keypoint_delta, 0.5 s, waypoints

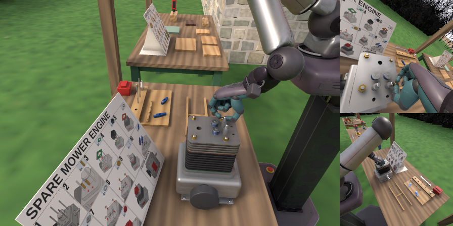R 169 412 538, 0 100 -1, -80 0 60, 2, tips 17 34 106, 18 58 108, 7 43 69, -10 40 61, -21 40 55. Base. Camera 628, 1 59 81, 100 -3 0

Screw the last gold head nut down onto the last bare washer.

R502500497491500502506500504t502509495i502491495m500501496r500502496l500501498 B500500500
